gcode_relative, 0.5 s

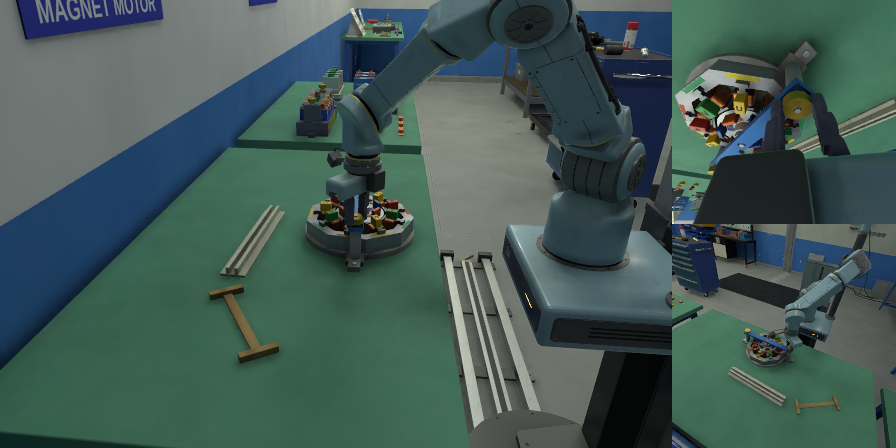R 492 35 101, 1 0 -100, 61 79 0, 27. Base. Camera 450 920 498, 9 -90 -43, -99 -10 1

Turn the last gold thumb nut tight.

G91 G1 X-0.6 Y-0.2 Z1.0 A0.0 B0.0 C-0.2 S38.0
